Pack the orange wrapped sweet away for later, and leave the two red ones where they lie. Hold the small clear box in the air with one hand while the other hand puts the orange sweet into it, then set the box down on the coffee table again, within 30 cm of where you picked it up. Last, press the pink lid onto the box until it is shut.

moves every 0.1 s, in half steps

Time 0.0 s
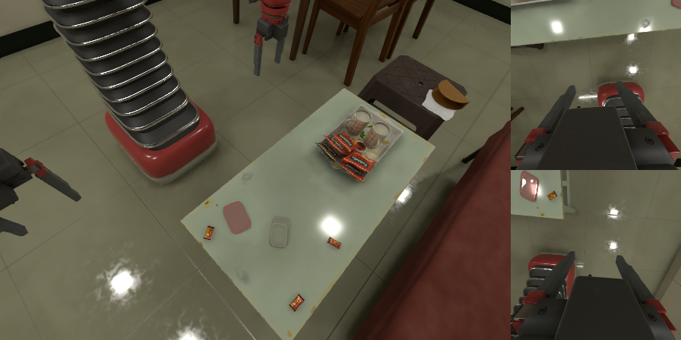C560 R420605287500600500429500429080e416530336 L522616409500600500429500429080e504554455

R499498502500500500492 L499498502
R517488505496508499500 L501488480495504496500
R545472510492522498485 L506474448485510494500
R574458518488534497500 L512460412476514489500
R587450522487542496493 L517450393472518488500
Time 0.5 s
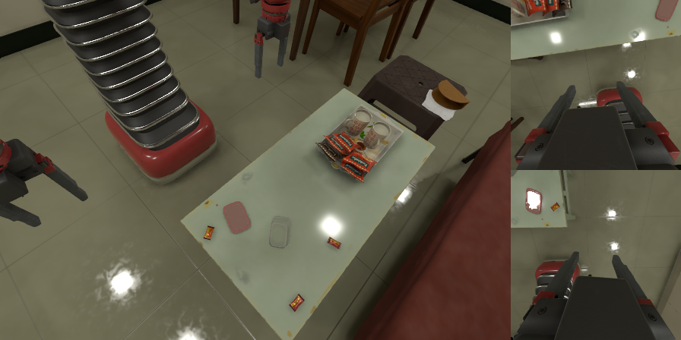C560 R428601288501600496421498439059e421528339 L523612400503600491425497433080e504553452

R592450521485544496500 L518446383469520485500
R590450521485544496492 L519442377467522483500
R590450521485544496500 L518440374465522482500
R591448523485544496494 L516440376467520485500
R591448523485544496500 L518442376465520484500
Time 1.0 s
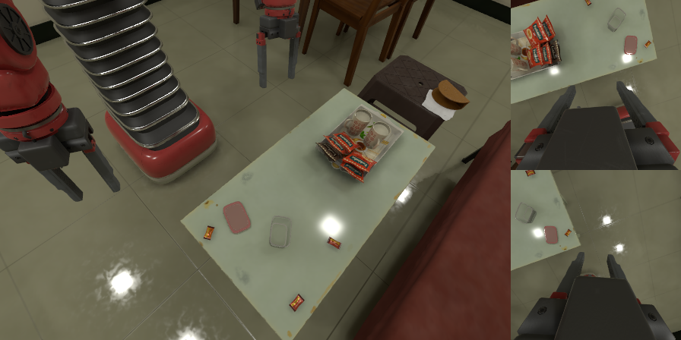C560 R448591292500599484405495468044e434522350 L526601374510594468416491447080e503551441

R591448523485544496500 L518440374465520484500
R589450523485544496500 L516438376465522482500
R591450523485544494500 L516438376465522482500
R588448520485546494500 L515440378465520482500
R590446521485546494500 L516436376465520484500
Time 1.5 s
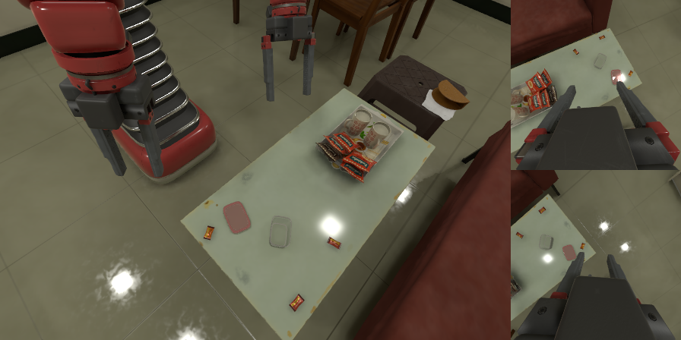C560 R468580296497596473400497501044e447519358 L529588347512582445407490464080e500549428

R585450521485544496500e571458528 L515438378465520484500
R582452520487542496500e573454522 L515436378465520482500
R562462517488530497500 L515436378465520482500
R535472508492518498500 L513438379465520482500
L515436380465520482500
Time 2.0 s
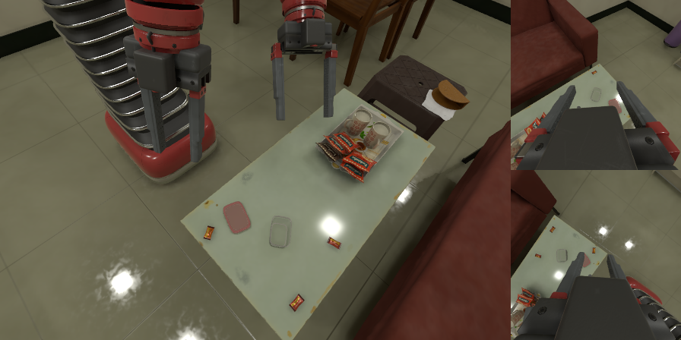C560 R482572299491594467403500525044e460512363 L532576321510565425402493481080e498545413

L514436381465518482500
R499498502 L512438389469518483500
L511444401471516486500
R499498504 L507460429480512490500
L504476464488506492500
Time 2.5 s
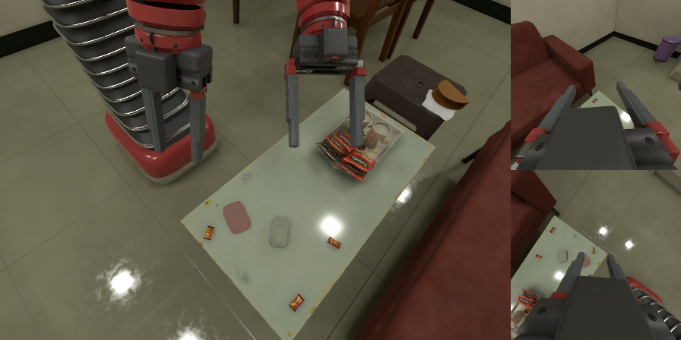C560 R482572299491594467403500525044e460512363 L534565299504548413400499495080e500535399

hold
hold
L499498502
R498498501
hold
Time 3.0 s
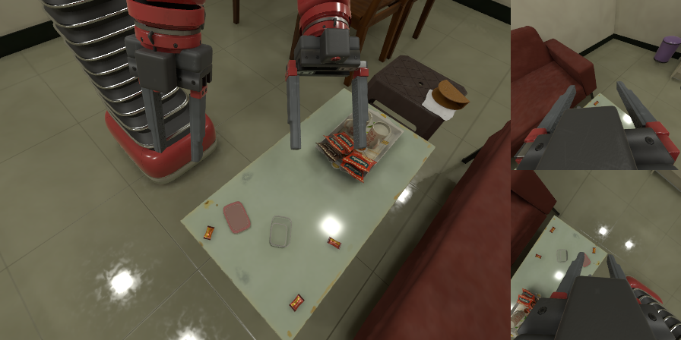C560 R482572299491594467403500525044e460512363 L535565298505547412400501495080e500535399

R498498501
hold
L497496503
R497496503 L496494505
L495494505
hold
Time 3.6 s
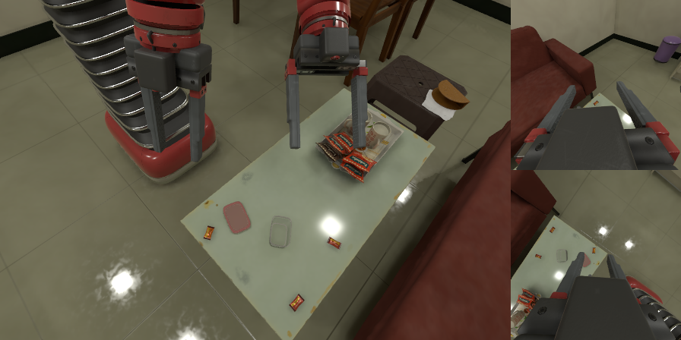C560 R481572299491594467403500525044e460512363 L534564299505547412400500495080e500535399

hold
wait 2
R499500504 L499500502
R497506503e501508496 L499506502e503502497
R499516502e501516496 L499514502e502510499
R498524501e501524496 L498522501e503522497
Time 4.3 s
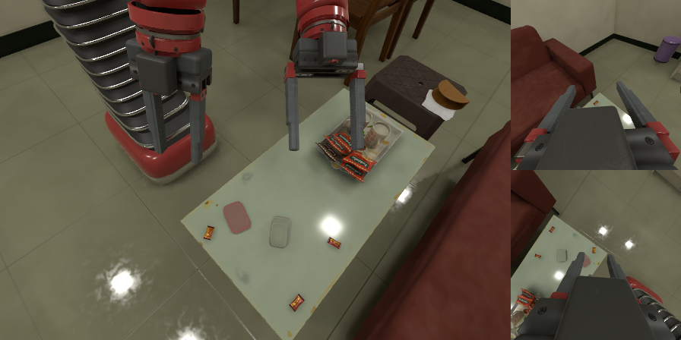C560 R481574299491594467403500525044e460514363 L534566299505547412400500495080e500536399

R498532501e501530496 L498530501e503530497
R498538501e501540496 L497538503e502538499
R499546502e501546496 L497546503e502542499
R499554502e501550496 L498554501e502546499
R498556501e501552498 L499556502e503548497
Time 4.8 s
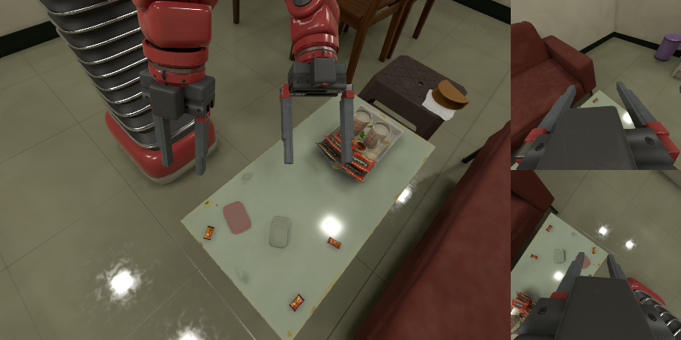C560 R482584299491594467403500525044e460523363 L534576298505547412400501494080e500545399

R498558501e501554498 L499556502e503550497
R498554501e501556496 L497554503e503552497
R499552502e501552496 L498550501e503548497
R499548502e501550496 L498548501e503548497
R499552502e501552496 L499550502e503550497
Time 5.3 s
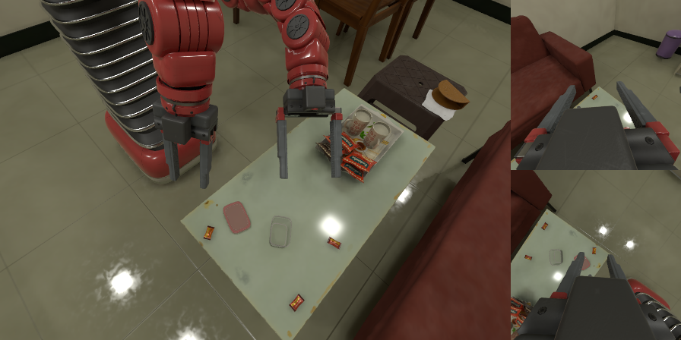C560 R482596299491594467403500525044e460534363 L534588298505547412400501495080e500557399

R498552501e501554496 L497554503e502552499
R498552501e501552496 L497552503e502548499
R498544501e501544496 L498544501e503542497
R498544501e501546498 L498544501e503542497
R499546502e501546498 L499544502e503544497
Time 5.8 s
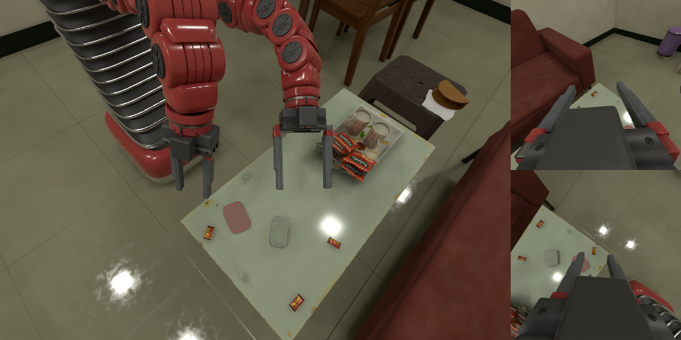C560 R481607299491594467403500525044e460545363 L534599299505547412400501495080e500568399

R499550502e501552496 L498550501e503548497
R499550502e501550496 L499550502e503548497
R498550501e501552496 L498550501e503550497
R498552501e501552498 L499550502e502550499
R498554501e501556498 L498554501e502552499
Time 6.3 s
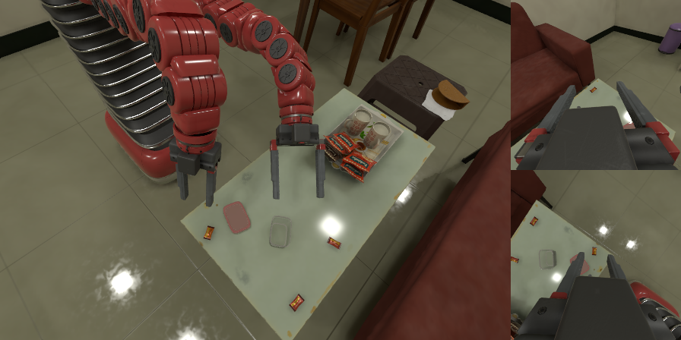C560 R481618299491594467403500525044e460557363 L534610299505547412400501495080e500579399

R499554502e501554498 L499552502e502552499
R499554502e501556496 L498554501e502552499
R499552502e501552496 L497552503e502550499
R498544501e501546498 L497544503e502542499
R498538501e501538498 L499538502e502538499
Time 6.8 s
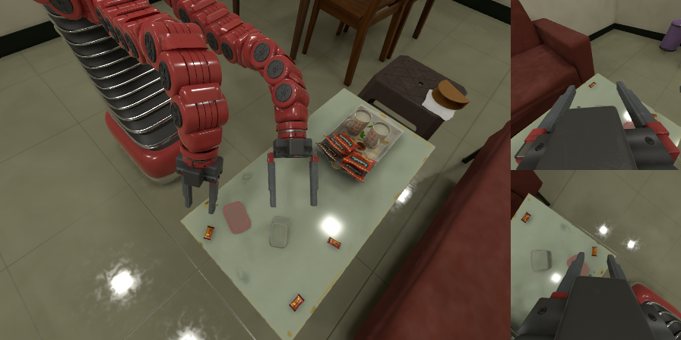C560 R481630299491594467403500525044e460568363 L534622299505547412400500495080e500591399

R498542501e501542498 L498540501e503540497
R499542502e501544498 L498542501e503542497
R499546502e501546496 L498544501e502544499
R499540502e501544496 L499540502e503540497
R498544501e501546498 L499544502e503542497
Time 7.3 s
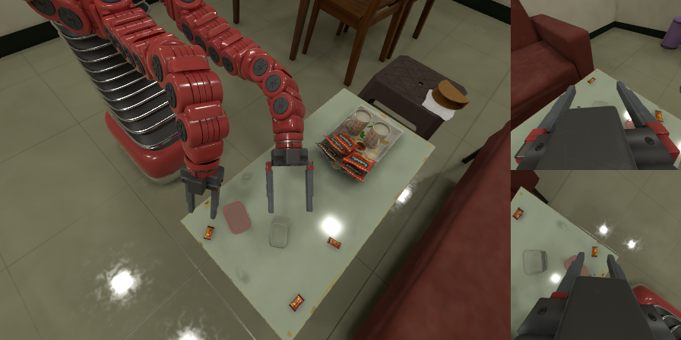C560 R482639299491594467403500525044e460578363 L534631299505547412400500495080e500600399

R498544501e501546498 L499544502e501544496
R498552501e501552498 L498550501e502550499
R499550502e501550496 L498548501e502548499
R499546502e501548496 L498546501e502544499
R500538500e501540496 L499538502e501538498
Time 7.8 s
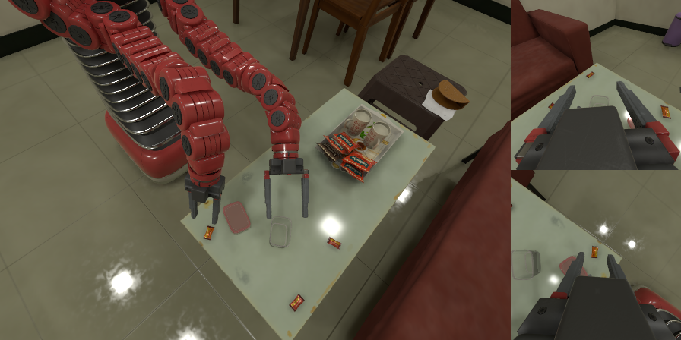C560 R481650299491594467403500525044e460588363 L534642299505547412400500494080e500610399

R498544499e501544498 L499544502e502544499
R498548501e501548498 L498548501e502548499
R498546501e501548498 L498546501e502546499
R499544502e501546498 L498542501e501542498
R499542502e501546496 L499540502e501542498
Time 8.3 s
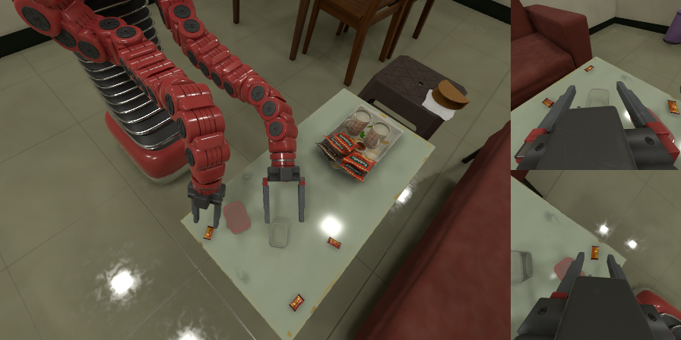C560 R481660299491594467403500525044e460598363 L534652299505547412400500495080e500620399

R499548502e501550498 L499548502e502548499
R499548502e501550498 L499550502e502550499
R498546499e501548498 L498546501e502548499
R498538499e501542496 L498538501e501542498
R498530499e501536496 L498528501e501534496
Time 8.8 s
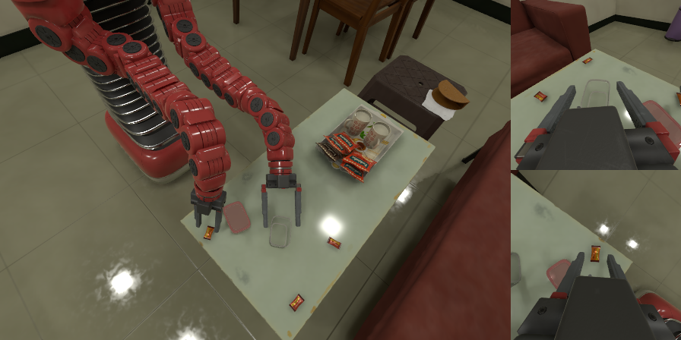C560 R481669299491594467403500525044e460608363 L534662299505547412400500495080e500631399

R499522502e501526498 L499520502e501526496
R499514502e501516498 L500512500e503514497
hold
hold
hold
hold
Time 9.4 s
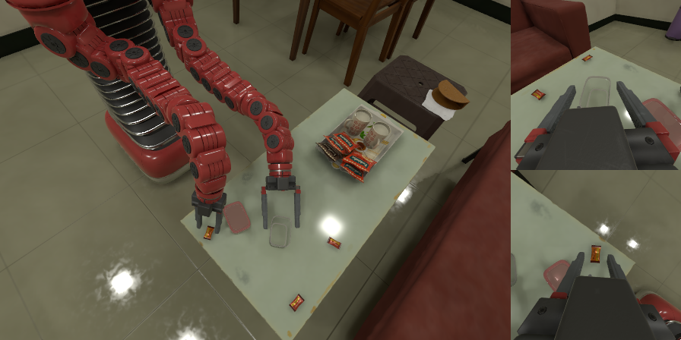C560 R481672299491594467403500525044e460612363 L534664299505547412400501495080e500635399

R498518499 L498512499
R497534497 L497524497500502500500
R495540496 L497534495
R495532496 L497534495500504500500
R496518499 L488522499500508500500
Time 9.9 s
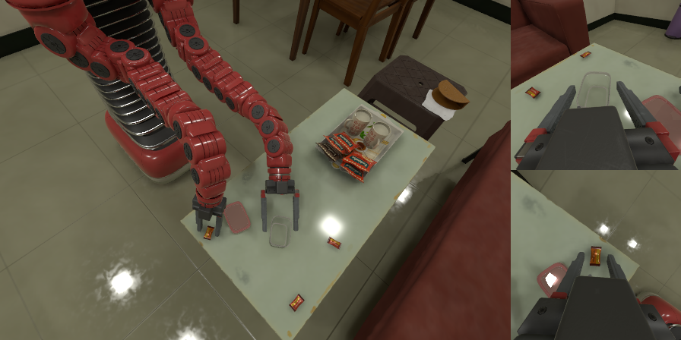C560 R481678298491594467403500525044e459615362 L534670298504547412400500496080e501635398

L479506500500512500500
R499502502 L478500504500510500500
L486496505500506500500
hold
R499498502500500500476 L498496501500502500478
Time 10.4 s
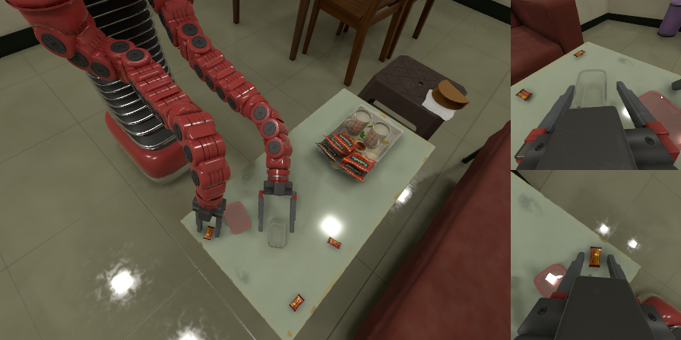C560 R481679298491594467403500525044e459616362 L531671298499547412400500501080e502635399

hold
hold
hold
hold
hold
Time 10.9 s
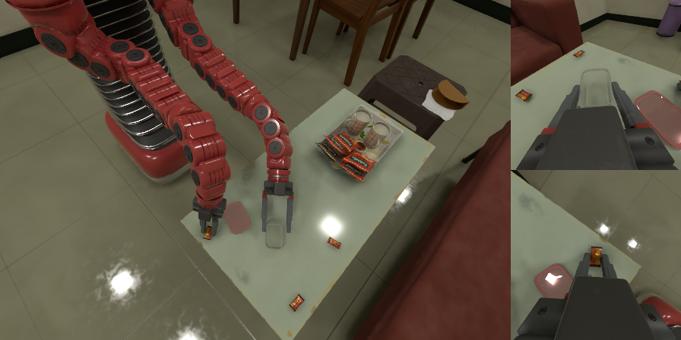C560 R481679298491594467403500525022e459616362 L531671298498547412400500502060e503634399

R499494502 L498494506
R506474514499490498500 L497478526499506498500
R517450528497480497500e503478534 L496460551496514491500
R532436542496466499500e507460552 L496452576496524484500
R544434550494458498500 L495454588495532480500
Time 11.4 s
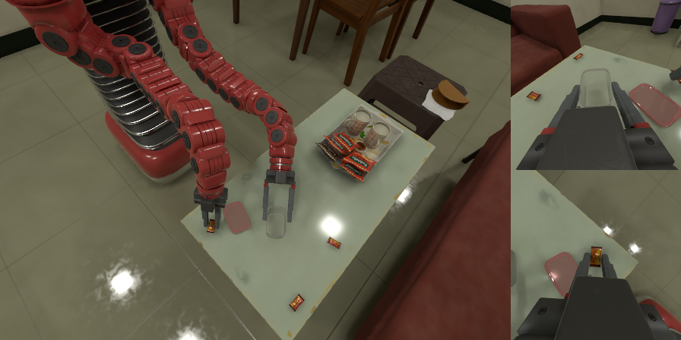C560 R484671303497593465401501513022e459613367 L531664306494546411401506510060e504639404

R552446554496454499500 L494466596494538478500
R555450555494452498500 L496468598494540478500
R557454555494452498500 L495474602494540478500
R561456556494452498500 L495478602493540479500
R561458556494452498500 L496482596495540480500
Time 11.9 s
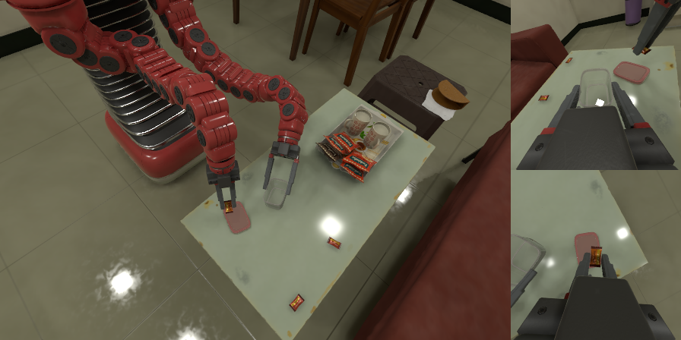C560 R497662314511592462403502478022e461610378 L531660327478545413409523535060e514644420

R563456557494452498500 L499482587495536482500
R563456559495450496500e507482533 L497484570495526486500
R560456560497450497500 L498488551496518491500
R558456560497452497500 L498492531
R559456558494452498500 L500494516
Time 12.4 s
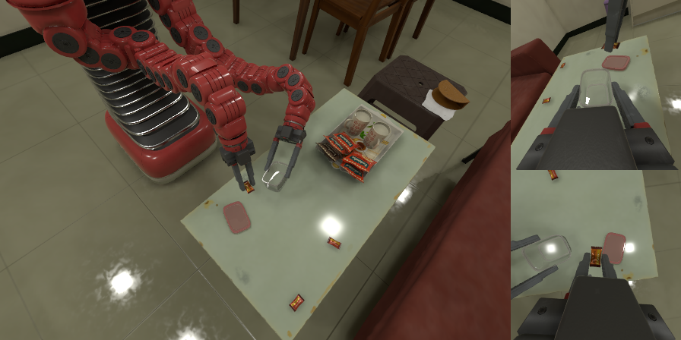C560 R511652326526590466417502444022e462606385 L531658339469545416418532547060e520644429

R561458558494452498500 L498496508
R563458559494450498500
R563462559495452496500
R563470557497454497500
R554488544497462497500
